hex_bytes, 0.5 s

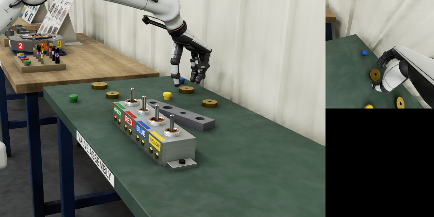R 97 378 1507, -1 100 -1, 74 1 68, 69, tips 21 22 176, 34 111 178, 9 112 178, -14 57 94, -30 56 85. Base. Camera 1275, 1 31 95, 100 -3 0

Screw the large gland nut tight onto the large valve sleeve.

7FB8058178008008007F3800800800800800800800800800800800800800800800800800800
